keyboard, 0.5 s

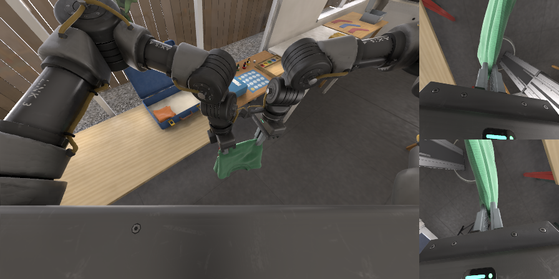R 184 457 279, -8 98 -15, -27 12 95, 7. L 55 456 241, 15 98 -9, 26 -13 -96, 7. Base. Head 0 58. Camera 840, 0 85 53, 100 0 0

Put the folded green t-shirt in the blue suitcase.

R> x3 L> x2 B 52 1 2.2
